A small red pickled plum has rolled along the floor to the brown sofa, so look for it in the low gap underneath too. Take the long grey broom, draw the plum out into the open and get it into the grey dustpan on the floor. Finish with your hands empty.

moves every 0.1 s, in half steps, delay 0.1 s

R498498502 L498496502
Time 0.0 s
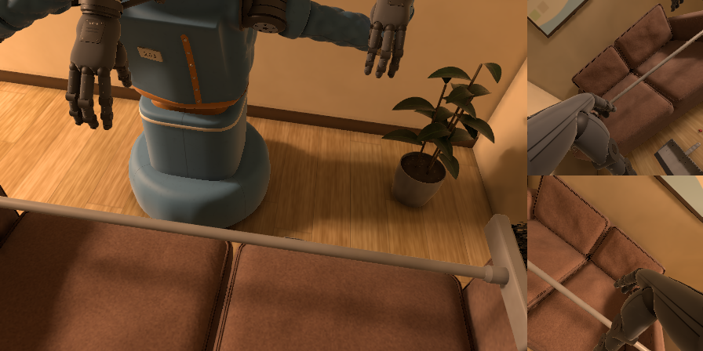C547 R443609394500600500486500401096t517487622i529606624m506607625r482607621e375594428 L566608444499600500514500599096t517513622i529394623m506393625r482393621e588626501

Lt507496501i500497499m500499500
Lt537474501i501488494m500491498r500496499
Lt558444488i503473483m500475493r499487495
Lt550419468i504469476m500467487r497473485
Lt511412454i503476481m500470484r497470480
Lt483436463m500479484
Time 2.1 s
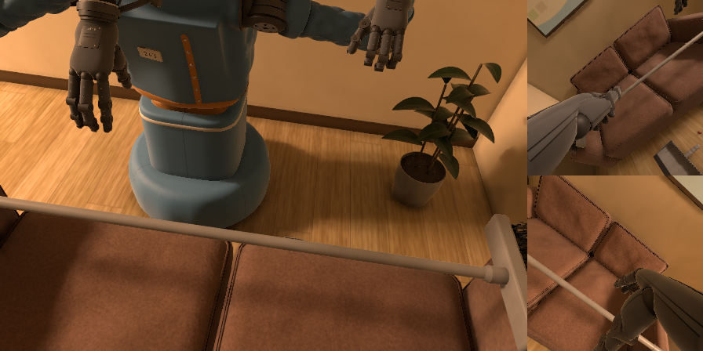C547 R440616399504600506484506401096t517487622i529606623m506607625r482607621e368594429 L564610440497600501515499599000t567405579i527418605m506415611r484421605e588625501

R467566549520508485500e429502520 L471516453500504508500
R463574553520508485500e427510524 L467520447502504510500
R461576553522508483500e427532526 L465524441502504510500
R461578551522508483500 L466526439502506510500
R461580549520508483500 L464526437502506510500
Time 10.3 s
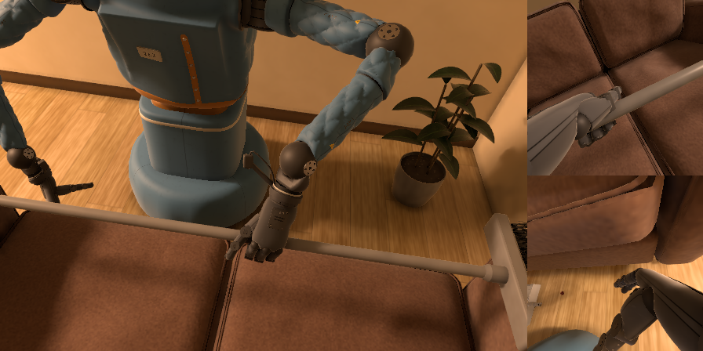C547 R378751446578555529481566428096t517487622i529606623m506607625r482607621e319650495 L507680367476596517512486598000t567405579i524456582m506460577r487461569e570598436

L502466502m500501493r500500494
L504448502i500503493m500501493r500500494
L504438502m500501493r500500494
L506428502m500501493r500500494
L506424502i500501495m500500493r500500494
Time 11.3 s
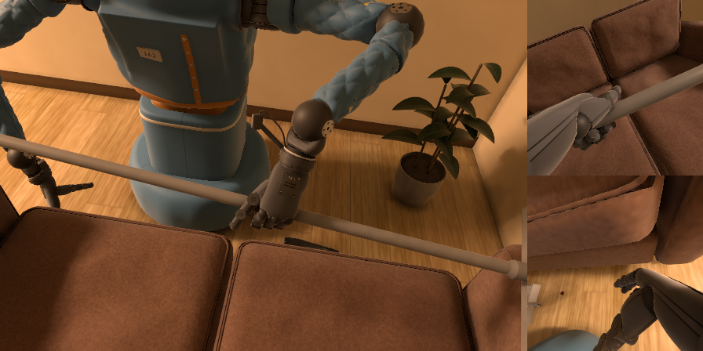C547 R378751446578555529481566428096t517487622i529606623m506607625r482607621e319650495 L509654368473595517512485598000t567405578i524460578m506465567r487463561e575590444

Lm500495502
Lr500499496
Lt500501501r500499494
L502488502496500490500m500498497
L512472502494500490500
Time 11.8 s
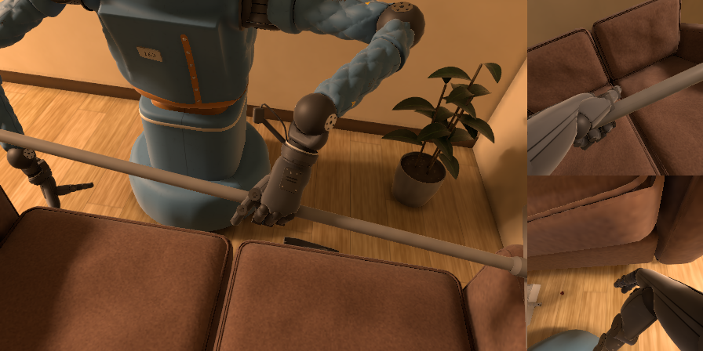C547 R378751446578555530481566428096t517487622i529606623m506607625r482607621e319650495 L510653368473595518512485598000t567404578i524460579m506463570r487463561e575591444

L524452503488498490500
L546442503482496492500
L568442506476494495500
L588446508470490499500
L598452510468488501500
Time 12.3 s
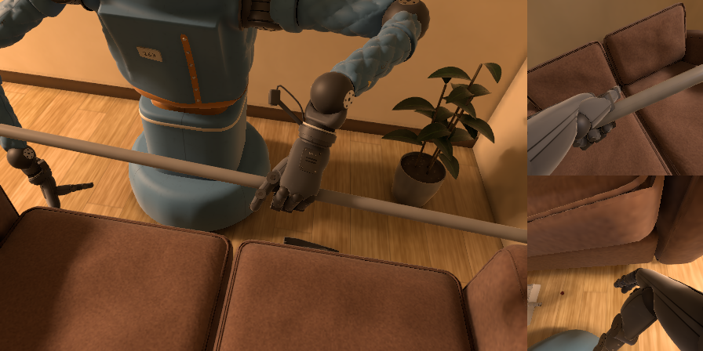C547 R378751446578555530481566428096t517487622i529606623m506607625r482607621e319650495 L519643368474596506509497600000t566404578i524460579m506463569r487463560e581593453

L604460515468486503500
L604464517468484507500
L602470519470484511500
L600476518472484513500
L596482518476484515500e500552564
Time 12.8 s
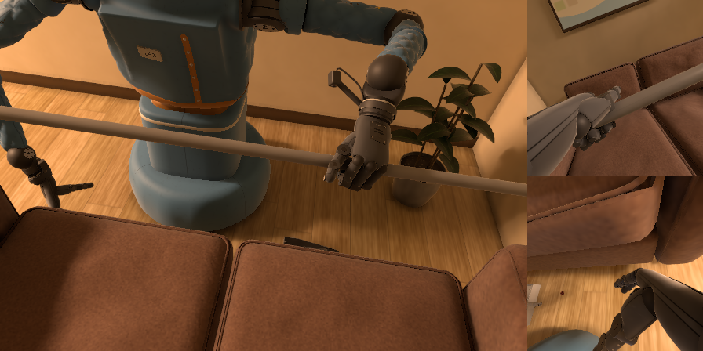C547 R378751447578555529481566428096t517487622i529606623m506607625r482607621e319650495 L549633371463588471492528596000t566404578i524460579m506463569r487463560e590615483

L590484520478482517500e497542560
R500498500 L583488522480482519500
L580490520482482520500
L572494520483484522500
L566498520485484524500
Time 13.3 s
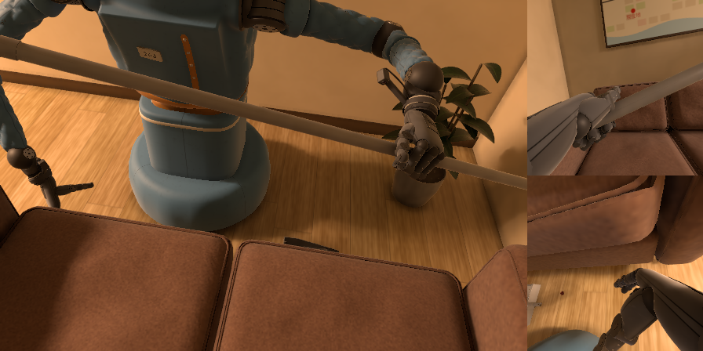C547 R378751446578555530481566428096t517487622i529606623m506607625r482607621e319650494 L572630375451570447468542585000t566404578i524460579m506463569r487463560e587628497

L560500519489484526500
L556502519491484526500
L550504517493484526500
L546504517493486526500e490520512
L540506517495486528500
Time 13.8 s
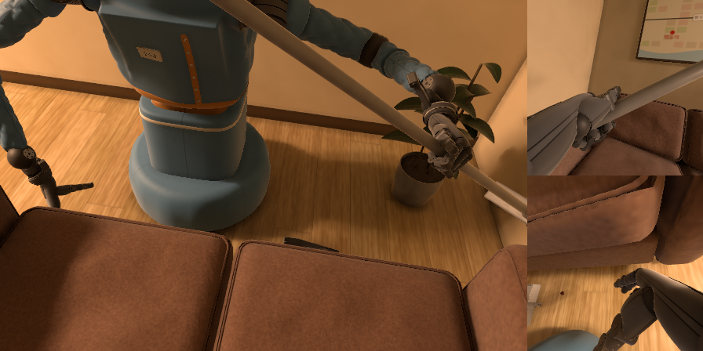C547 R378751446578555530481566428096t517487622i529606623m506607625r482607621e319650494 L587631379443546433443537574000t566404578i524460578m506463568r487464560e583639502

L536508517497486528500
L532510517499488530500
L528512517501488530500
L524512517503488530500
L520512516503488530500
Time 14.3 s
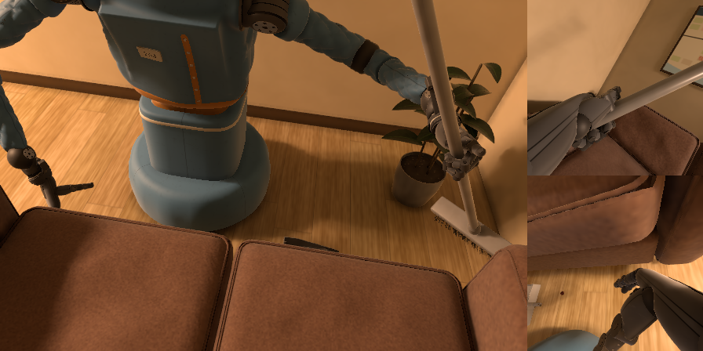C547 R378751446578555530481566428096t517487622i529606623m506607625r482607621e319650494 L596635383439524424426517565000t566404578i524460578m506463568r487464559e579644506

L516514514503488530500
L514516514503488532500m500498497r500499500e500492518
L510518514505490532500r500498500e502488518
L506520514505490534500r500497500e504484518
L502520514505490534500e508478516
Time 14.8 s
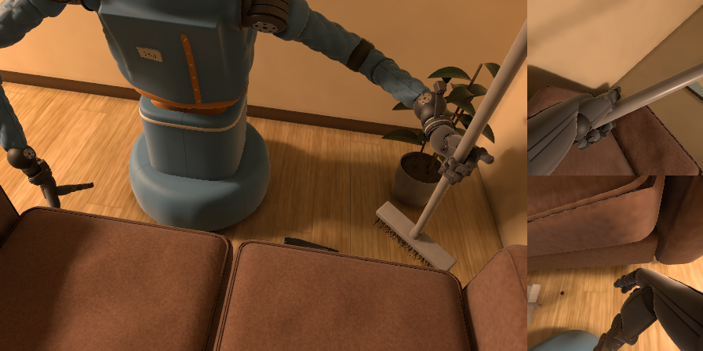C547 R378751446578555529481566428096t517487622i529606623m506607625r482607621e319650494 L600639386442507419418493557000t566404579i524460578m506463568r487463560e578645510

L498520514505492534500e510472518
L494522514507492534500r500498497e514464518
L490524514507492534500r500499496e516458518
L484526512507492536500e518452516
L480526513509492536500e520448510
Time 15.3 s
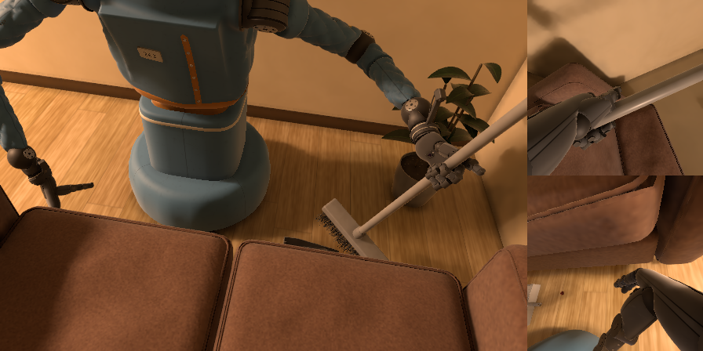C547 R378751446578555530481566428096t517487622i529606623m506607625r482607621e319650494 L599646389450490414422463550000t567405579i524460578m506463567r487462560e578642515

L470530515509492538500e524444509
Re504502498 L462532515509492538500e524438505
L450538515509492538500e540406487
L440544516513490538500e522446491
L416552518515488536500e518458482
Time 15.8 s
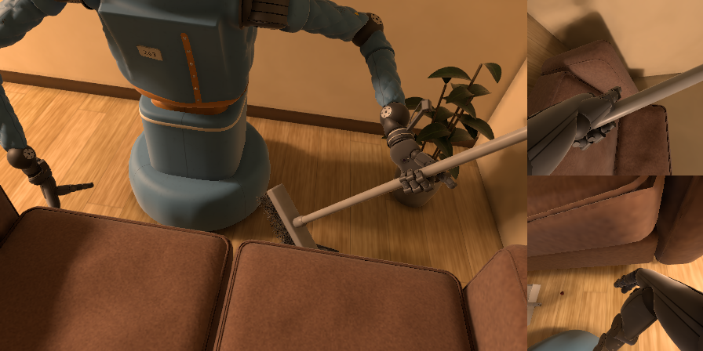C547 R378751446578555530481566428096t517487622i529606623m506607625r482607621e319650494 L589655392462477411437436544000t567405579i524460578m506463567r487463560e582629518

L393554521515488536500r500499500e521462473
L391542521513490528500m500497499e521470459
L396530515510492516500r500499499e519484446
L392522513506494506500i500500496m500496500r500499497e518500436
L392514511504494502500r500499496e514512420
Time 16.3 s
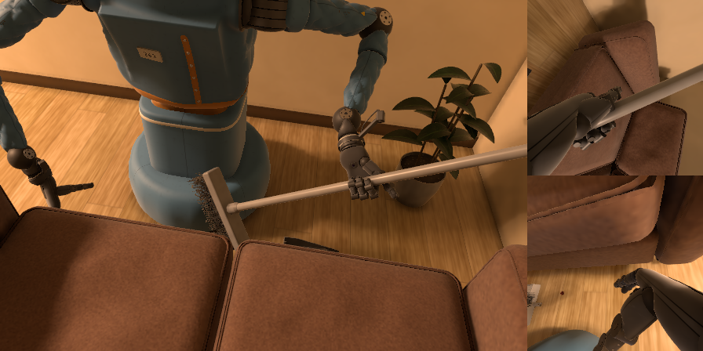C547 R378751446578555529481566428096t517487622i529606623m506607625r482607621e319650494 L562667396476477406449420532000t567405579i524460578m506463568r487463561e586626510

L402510512504494500500r500499495e508522420
L412502514504494496500m500497498r500499495e496540436
L412500514504494492500e469588477
L402496514504494488500e442624499
L392494515502494486500e422632496
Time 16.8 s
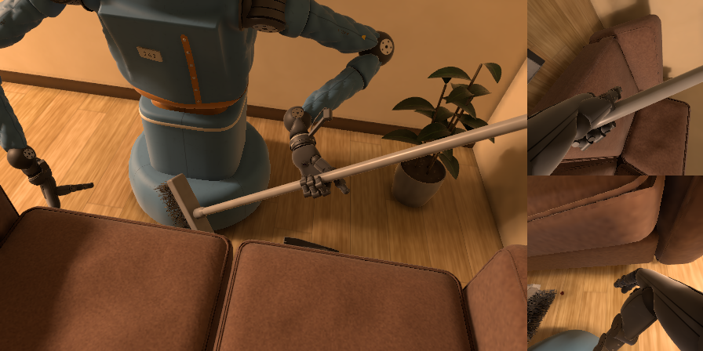C547 R378751446578555530481566428096t517487622i529606623m506607625r482607621e319650494 L536670399481479404442424528000t567405579i524460578m506463568r487463559e580646500

L388488517500494484500e408624488
L389484519501494480500e396614485
L391480519501494476500e388600485
L393476521499494474500e386584485
L397474523497494472500e388568485
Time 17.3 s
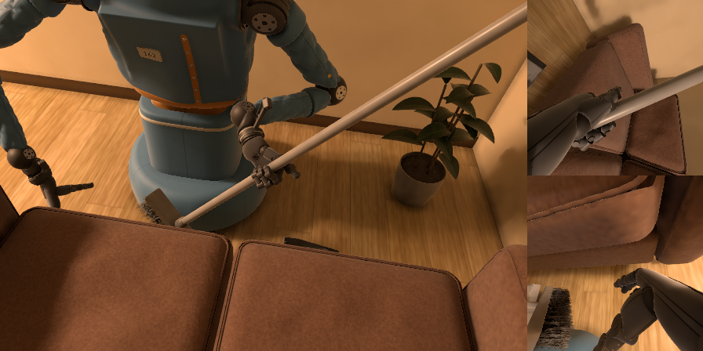C547 R378751446578555530481566428096t517487622i529606623m506607625r482607621e319650494 L509668403483482403426437525000t567405579i524460578m506463568r487463559e557671498

L407474524497494472500e398552487
L421476522499494474500e416536490
L441488521499496480500
L460502515498498486500
L476508509500500492500
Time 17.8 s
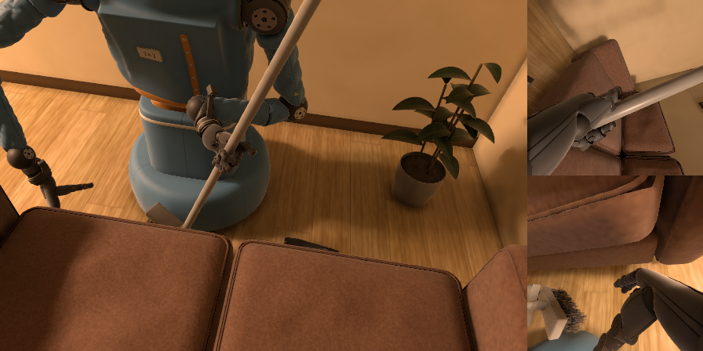C547 R378751446578555529481566428096t517487622i529606623m506607625r482607621e319650494 L485663410484482403410461522000t567405579i524460578m506463568r487463559e531683496

hold
hold
hold
L502496500502500504500
hold
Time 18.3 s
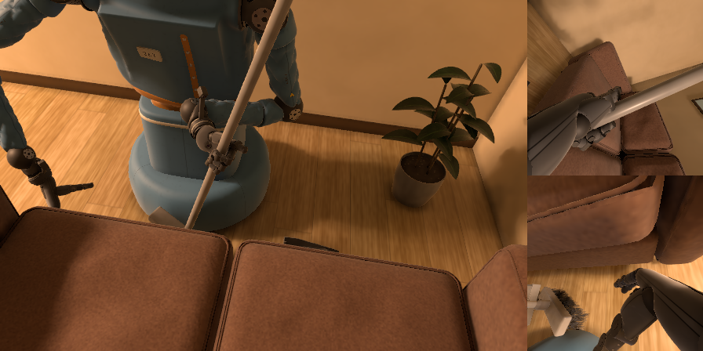C547 R378751446578555529481566428096t517487622i529606623m506607625r482607621e319650494 L482664410484481403409464522000t567405579i524460578m506463568r487463559e531684496

L498500502504498502500
L494504504504496502500
L494506504
L496504504504496502500
L496504504
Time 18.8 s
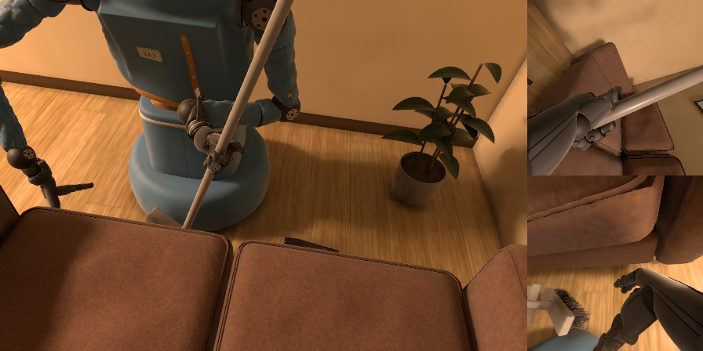C547 R378751446578555530481566428096t517487622i529606623m506607625r482607621e319650494 L481666411486482403409463520000t567405579i524460578m506463568r487463559e528684496

L494506504
L494506504502498502500
L496506504502496502500
L496506502
L496506502504498502500
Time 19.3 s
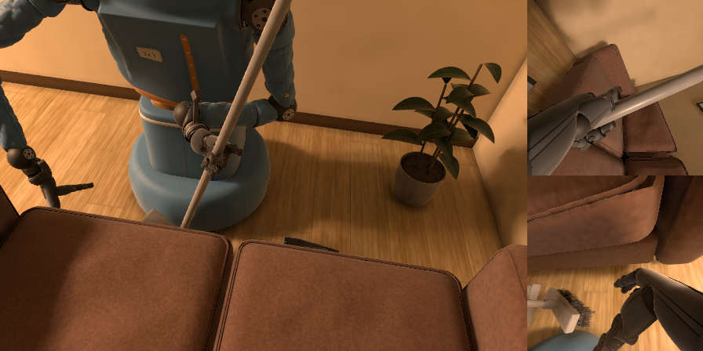C547 R378751446578555529481566428096t517487622i529606623m506607625r482607621e319650494 L480668411488482402409463518000t567405579i524460578m506463567r487463559e526685497

L498506502
L498506502504498502500
L500508502
L500508502
L500504502
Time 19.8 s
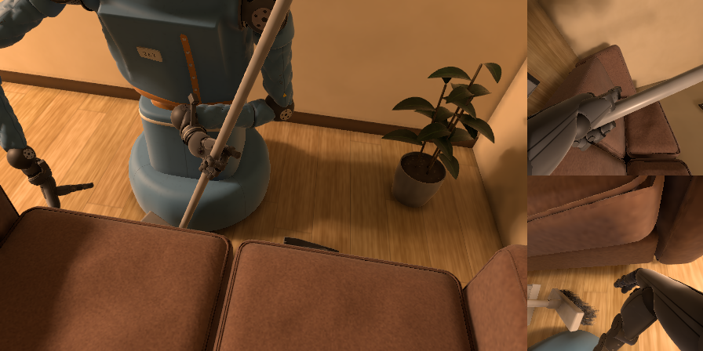C547 R378751446578555529481566428096t517487622i529606623m506607625r482607621e319650494 L479671412490482402409463516000t567405579i524460578m506463567r487463559e524685497

L500500502
L502500502
L502500500
L502500500
hold
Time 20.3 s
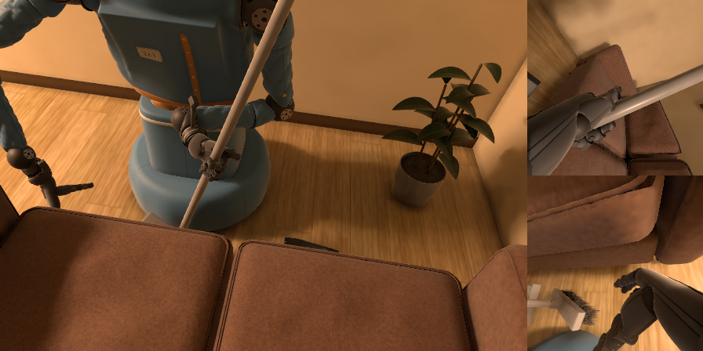C547 R378751446578555529481566428096t517487622i529606623m506607625r482607621e319650494 L479673412490482402409463516000t567405579i524460578m506463567r487463559e524685497

L500500502
L500500502
L500500502
L502502502
L502504502
L502496500
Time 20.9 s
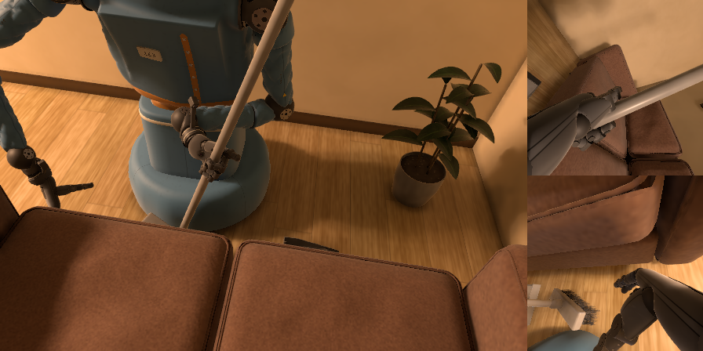C547 R378751446578555529481566428096t517487622i529606623m506607625r482607621e319650494 L479673412490483402409463516000t567405579i524460578m506463567r487463559e524685498

hold
L500496502
hold
hold
hold
L510496498502498500500
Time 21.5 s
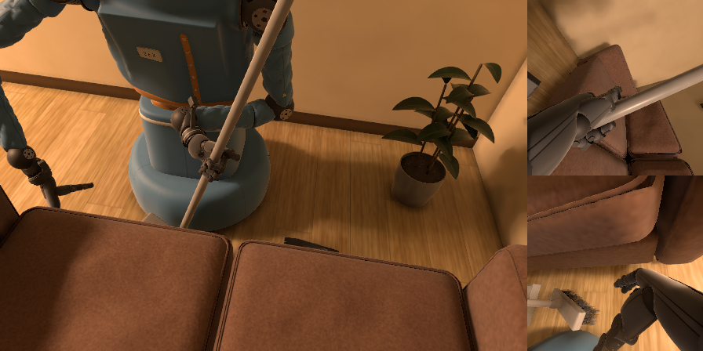C547 R378751446578555530481566428096t517487622i529606623m506607625r482607621e319650494 L479673412490483402409463516000t567405579i524460578m506463567r487463559e524685498

L520494495
L524494493502498500500
L522492493
L520492493502500498500
L522494493
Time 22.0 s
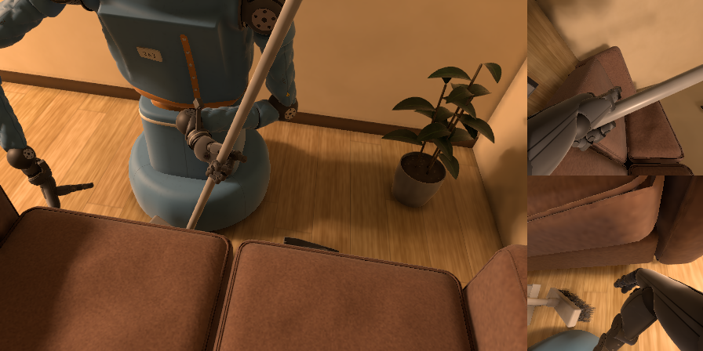C547 R378751446578555529481566428096t517487622i529606623m506607625r482607621e319650494 L484673409491482402408465515000t567405579i524460578m506463567r487463559e528684497

L522496491502502500500
L522494489502504500500
L522494487502504500500
L522494489502506498500
L520494489500510496500
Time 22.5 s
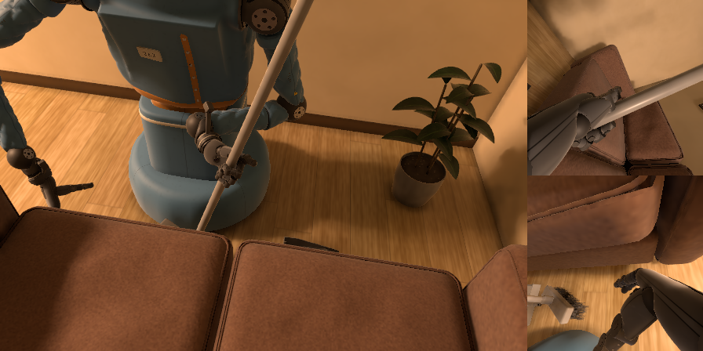C547 R378751446578555529481566428096t517487622i529606623m506607625r482607621e319650494 L489672406487482402408466518000t567405579i524460578m506463567r487463559e533683496

L516494490500514496500
L512494492500514496500e544484485
L510494492498514496500
L510494492498514496500
L512494494498514496500
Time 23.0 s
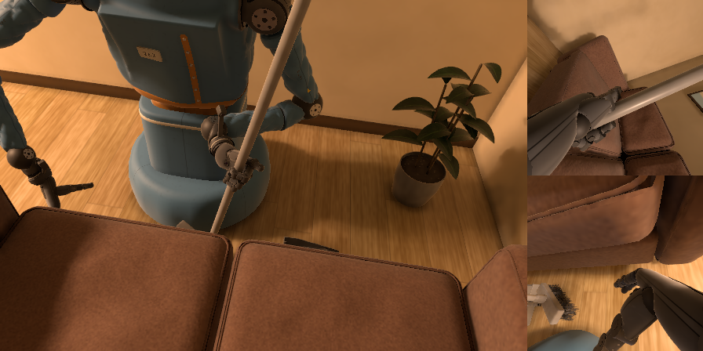C547 R378751446578555529481566428096t517487622i529606623m506607625r482607621e319650494 L492672404474480405409471531000t567405579i524460578m506463567r487463559e544679494

L512496494498512496500
L512496492498508494500
L512496494498506494500
L512498498498502494500
L514498504496498496500
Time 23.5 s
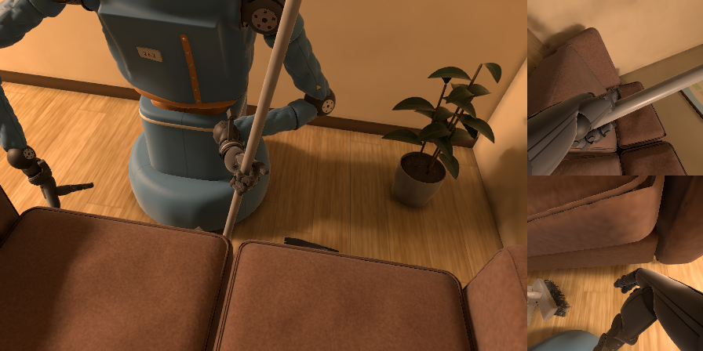C547 R378751446578555530481566428096t517487622i529606623m506607625r482607621e319650494 L495672402465478409411477539000t567405579i524460578m506463567r487463559e553674492

L514498510494494496500
L514496514492488496500
L514496514492482498500
L512498512492478498500
L510498510492474500500
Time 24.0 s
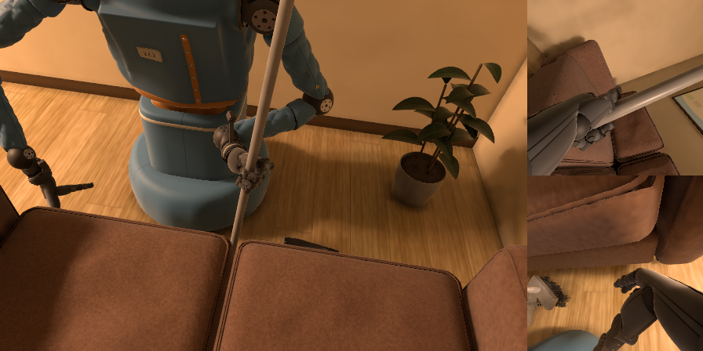C547 R378751446578555530481566428096t517487622i529606623m506607625r482607621e319650494 L499672405476471407406484529000t567405579i524460578m506463567r487463558e550676494

L506498506494472500500
L504498504496472498500
L504498500496472498500
L506498498496474498500
L508498496496478500500e464514483
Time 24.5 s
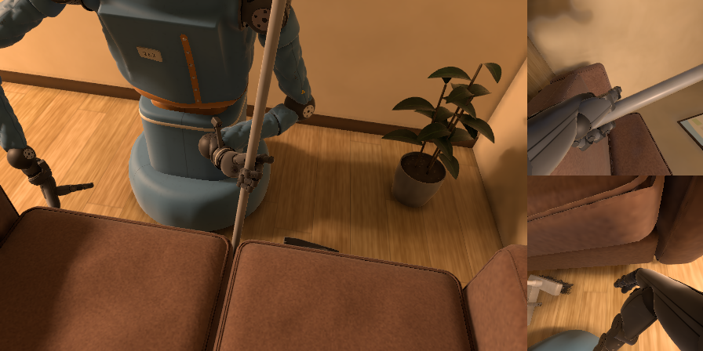C547 R378751446578555530481566428096t517487622i529606623m506607625r482607621e319650494 L501672406498466406401487507000t567405579i524460578m506463567r487463558e539681495

L508498496496482500500e472510481
L506496496498486500500
L506496498500490502500
hold
hold
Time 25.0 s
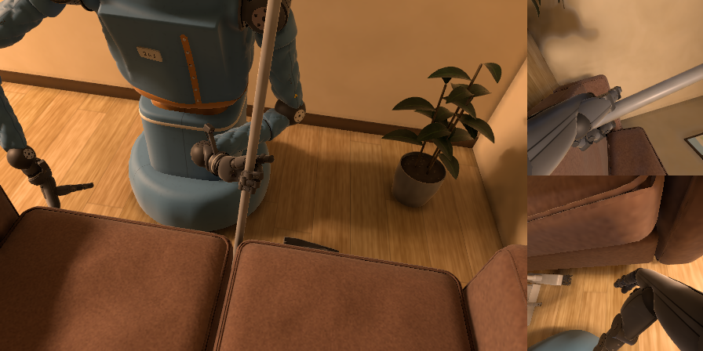C547 R378751446578555529481566428096t517487622i529606623m506607625r482607621e319650494 L504673405511463408401487494000t567405579i524460578m506463567r487463558e532684492

hold
hold
hold
L502496500500500500500
hold
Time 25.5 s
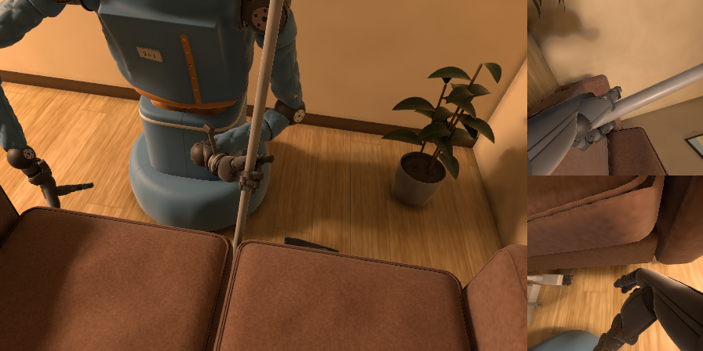C547 R378751446578555529481566428096t517487622i529606623m506607625r482607621e319650494 L504673405510463408401487494000t567405579i524460578m506463567r487463558e532684492

L506494498500496500500
L510494496500492498500e484504500
L518494492500490498500e478504507
L528496489500490498500e486502506
L540496489500492498500
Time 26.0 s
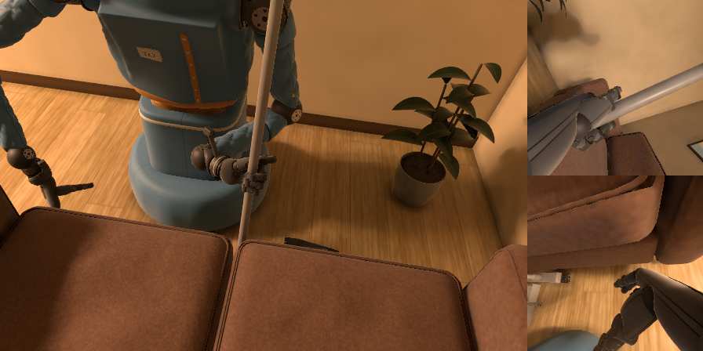C547 R378751446578555529481566428096t517487622i529606623m506607625r482607621e319650494 L507672403515462409401488488000t567405579i524460578m506463567r487463558e530684492

L548498491502496500500
L556496493
L558496493
L558494493
L558494493e540486497
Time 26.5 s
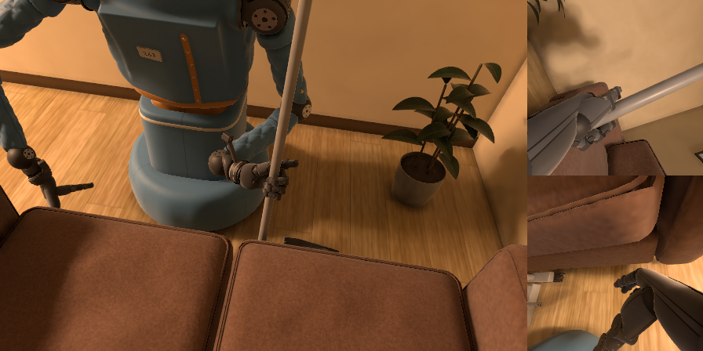C547 R378751446578555529481566428096t517487622i529606623m506607625r482607621e319650494 L522673401517462409402489486000t567405579i524460578m506463567r487463558e539681494

L558496493e540484497
L558496491e536484499
L558494493e534482501
L558494493e534482501
L558496493e532482499
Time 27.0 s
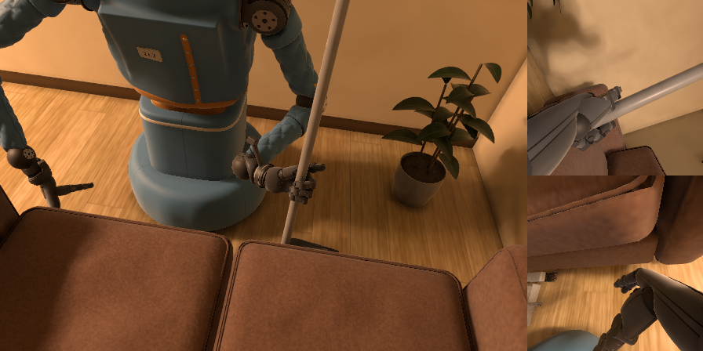C547 R378751446578555529481566428096t517487622i529606623m506607625r482607621e319650494 L538672398517462409402489486000t567405579i524460578m506463567r487463558e550676495

L558496493e532480499
L558494493e532480499
L558494493e530480499
L558496493e528480499
L558494493e526480499
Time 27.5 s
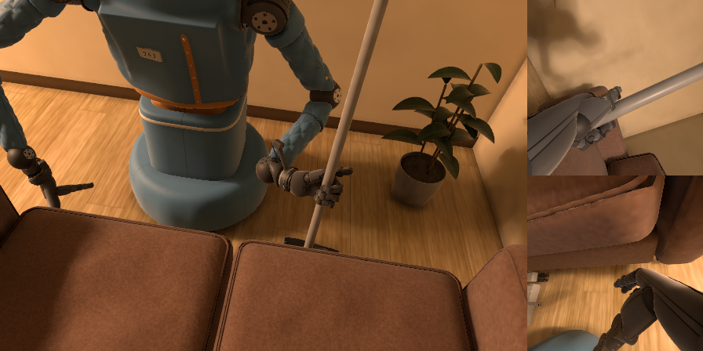C547 R378751446578555530481566428096t517487622i529606623m506607625r482607621e319650494 L554673396517462409402489486000t567405579i524460578m506463567r487463558e559670496

L558494493e526480497
L558496493e526478497
L558494493e524478495
L558494493e522480497
L556496493e520480495
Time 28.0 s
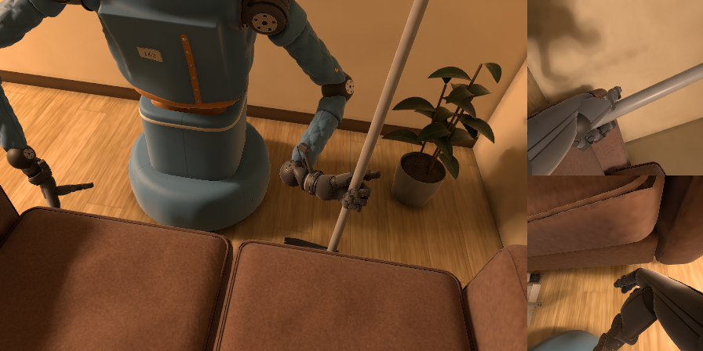C547 R378751446578555529481566428096t517487622i529606623m506607625r482607621e319650494 L570673394517462409402489486000t567405579i524460578m506463567r487463558e566664496

L556494493e520480495
L550492495e516482494
L538496497e512488494
L518494506500498500500e506494498
L496494520496498500500
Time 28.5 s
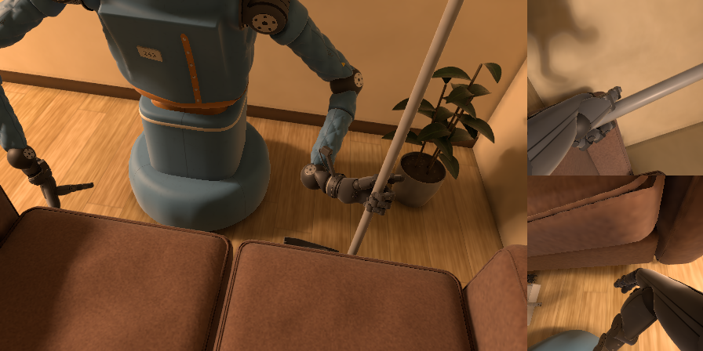C547 R378751446578555530481566428096t517487622i529606623m506607625r482607621e319650494 L581673393518462409402489485000t567405579i524460578m506463567r487463558e570659496

L483492538492500502500
L485496554488500502500
L488498566484500502500
L490504576482500502500e493500536
L492508584480500501500e491500536
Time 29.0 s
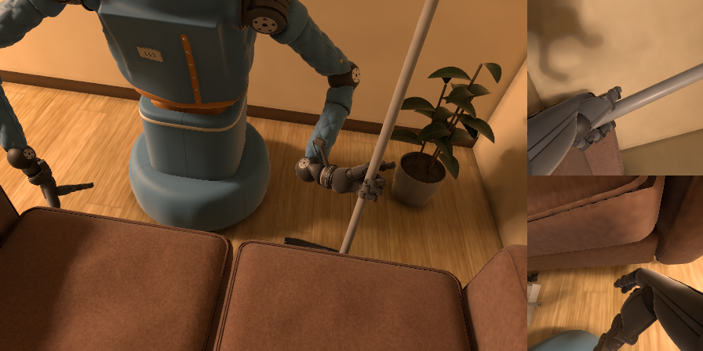C547 R378751446578555529481566428096t517487622i529606623m506607625r482607621e319650494 L578673406518453414402487487000t567405579i524460578m506463567r487463558e569659503

L494514586478500501500e485504536
L498520584476500501500e481508532
L500526582476500501500e477512527
L500530576478500501500
L500532572478500501500e459526529
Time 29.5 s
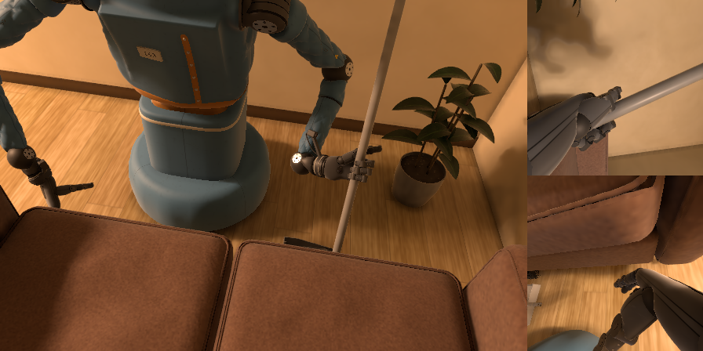C547 R378751446578555529481566428096t517487622i529606623m506607625r482607621e319650494 L577679431519435426402483490000t567405579i524460578m506463567r487463558e564660515

L500528560482498502500e457526527
L503522548484498502500m500497498r500499502e464522519
L503518534488500502500i500500496r500498503e468520513
L501514526490500502500r500497503e472518509
L502506518492500502500r500496502e482512504
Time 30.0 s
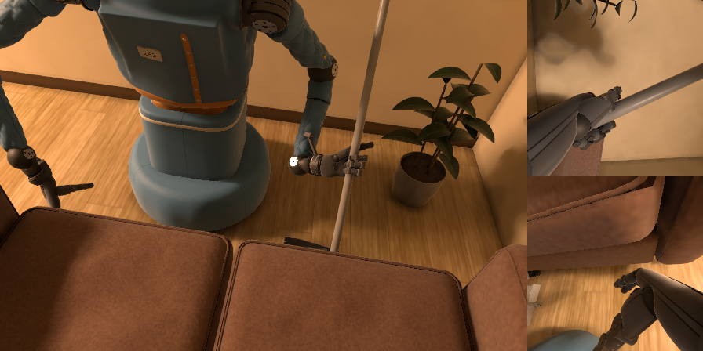C547 R378751446578555530481566428096t517487622i529606623m506607625r482607621e319650494 L578686444519427435402481492000t567405579i524460578m506463567r487463561e555665521

L500500508r500497500
Lr500498498
L500496500498500500500
hold
L500494500
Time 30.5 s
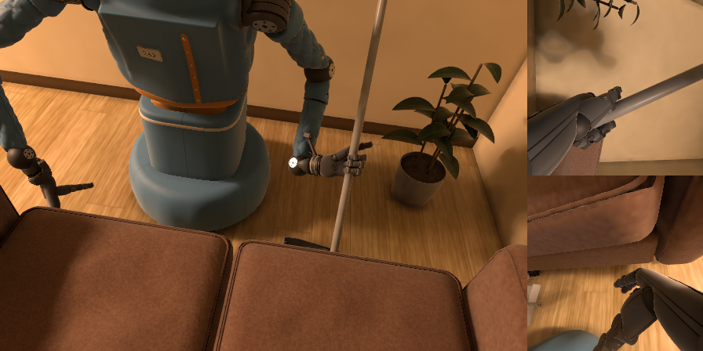C547 R378751446578555530481566428096t517487622i529606623m506607625r482607621e320650494 L578687445519426436402481492000t567405579i524460578m506463567r487462560e554666521

L510492498
L526494497
L544494495496498500500
L560492492498496500500
L570490488500494502500
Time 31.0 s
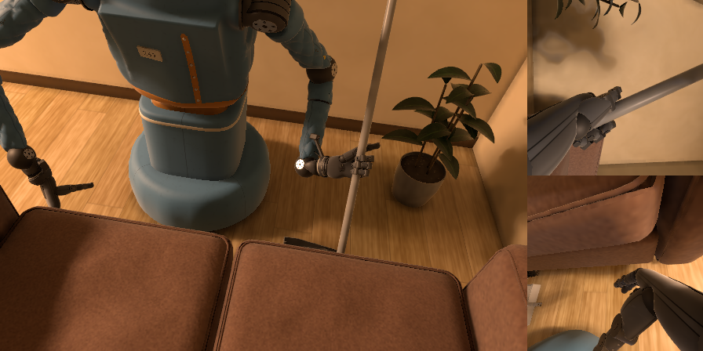C547 R378751446578555530481566428096t517487622i529606623m506607625r482607621e320650494 L586687444520426436402482491000t567405579i524460578m506463567r487462560e556665519

L576486486500490502500
L572484482502484502500e521496475
L565482480504480502500
L553482479504478502500
L542482483504474502500
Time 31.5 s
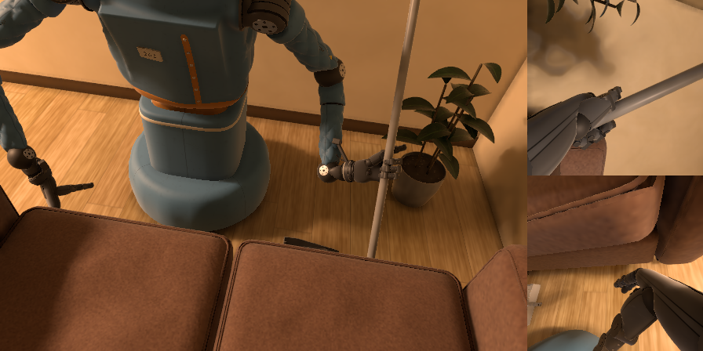C547 R378751446578555530481566428096t517487622i529606623m506607625r482607621e319650494 L604685439528428436404482478000t567405579i524460578m506463567r487462560e561664515

L530482481504472502500
L520482483504470502500
L512484484504470502500
L506484484504472502500
L502484486504472502500
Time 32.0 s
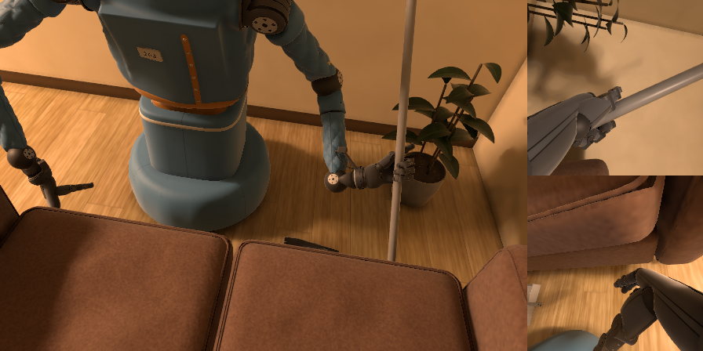C547 R378751446578555530481566428096t517487622i529606623m506607625r482607621e319650494 L611682434547432443415483451000t567405579i524460578m506463567r487462560e558669507

L500486486502472502500e489516464
L498488488502474502500e489514462
L498488490502476502500
L496490496500480500500
L494492500500486500500
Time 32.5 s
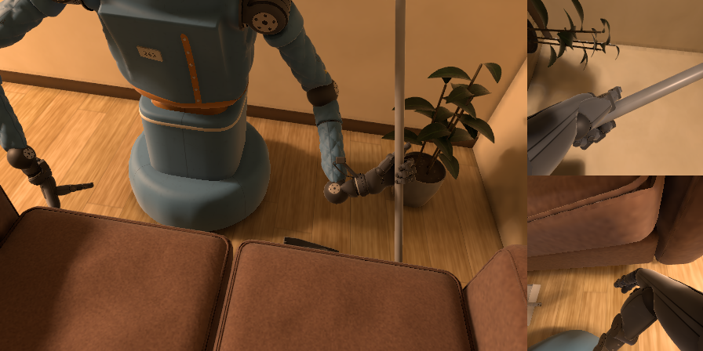C547 R378751446578555530481566428096t517487622i529606623m506607625r482607621e319650494 L611680432560435453429484431000t567405579i524460578m506463567r487462560e554673498

L492490508500492500500
L488490516500496502500
L484490518500496502500e482510516
L480488513502492502500e474514511
L476486509504488502500e470516505
